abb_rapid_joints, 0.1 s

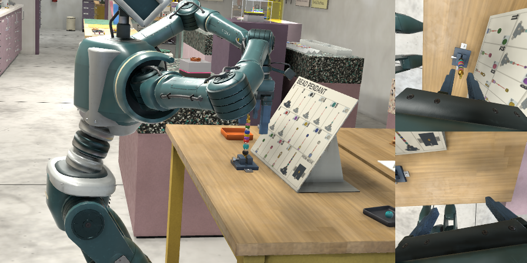R joints 116 78 -89 131 -67 107 -123, 297 -301 1054, 0 -1 -100, 0 -100 1, 110. L joints 123 7 -113 89 -56 75 -30, 424 -24 1017, 0 0 -100, 98 -19 0, 29. Torso joints 358. Base. Camera -395 -1645 1383, 36 90 -23, 93 -36 6
T_ROB_R: MoveAbsJ [116.3,77.9,-88.7,131.2,-67.4,106.7,-123.4], vmax, fine, tool0;
T_ROB_R: g_MoveTo 110.0;
T_ROB_L: MoveAbsJ [122.9,6.6,-113.2,89.4,-55.7,74.7,-29.5], vmax, fine, tool0;
T_ROB_L: g_MoveTo 28.5;
Set_torso [358.0];
Set_base [0.0,0.0,0.0];

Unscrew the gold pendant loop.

T_ROB_L: g_MoveTo 0.0;
Set_base [-0.3,-0.1,0.0];
